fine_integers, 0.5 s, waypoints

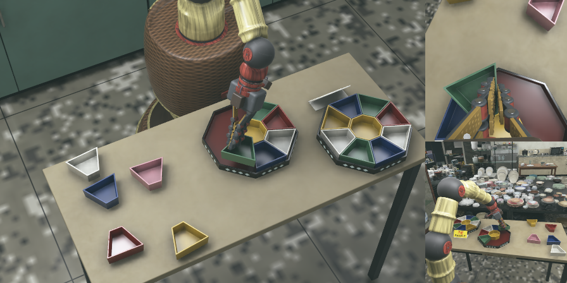R 586 -255 883, 14 -37 -92, -97 -26 -4, 3. Camera 1572 -972 2439, -51 34 -79, 56 83 -1
58623,-25491,88256,22788,-17701,5046,294

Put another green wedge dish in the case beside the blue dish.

58454,-25554,87340,22925,-17694,5154,0
